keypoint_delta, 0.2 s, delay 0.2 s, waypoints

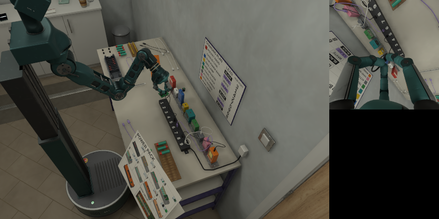R 17 970 950, 29 96 0, -69 21 69, 4, tips 0 -7 137, 12 7 155, -8 5 138. Base. Camera 1298, 1 77 64, 100 -1 0

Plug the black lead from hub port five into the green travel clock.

R598494487500500504507499498t500509493i494497498m512493489 B500500500
